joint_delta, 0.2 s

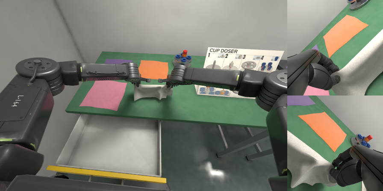R joints 90 30 -108 91 -129 58 -102, 612 -100 958, 1 0 -100, 100 1 1, 0, tips 15 42 100, 19 52 106, 3 48 104, -11 43 102, -23 45 92. L joints 89 27 -107 89 51 -60 78, 610 82 955, -1 0 -100, -100 0 1, 0, tips 12 -40 102, 19 -49 106, 3 -55 104, -11 -48 103, -23 -50 92. Torso joints 776. Base. Head 5 50. Camera 132 7 1442, 64 6 -77, 9 -100 0

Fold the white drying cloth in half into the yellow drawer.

R522507509516523519488500t503525482i498474488m502491495r500500500l500500500 L519506512511523483484500t504485493i498514495m500500500r500500500l500499500 B500500500
